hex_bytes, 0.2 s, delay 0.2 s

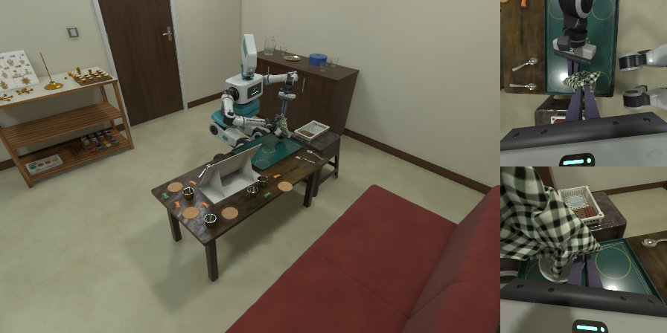R 312 1174 2036, 61 66 43, 45 16 -88, 8. L 287 996 2083, -12 98 -17, -81 0 59, 7. Base. Camera 1245, 1 59 81, 100 -2 0

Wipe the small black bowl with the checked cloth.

8397F78769F47A4633FF7800800800800800800F3E800800800
